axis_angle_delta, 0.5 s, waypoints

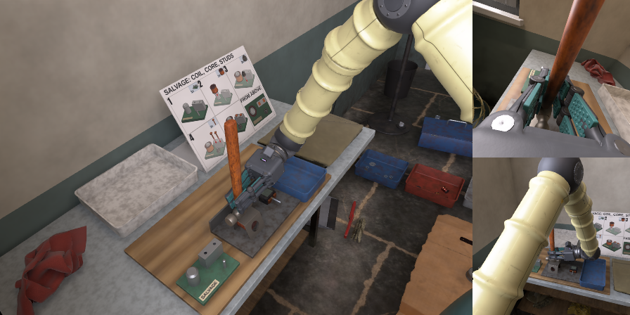R 638 113 131, -42 87 -25, 90 43 0, 17. Camera 100 297 718, 74 -26 -62, -39 -92 -8

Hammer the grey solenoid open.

position: 0.1 -0.6 15.3; rotation: -0.24 0.34 -0.91 0.7; gripper: 0.1
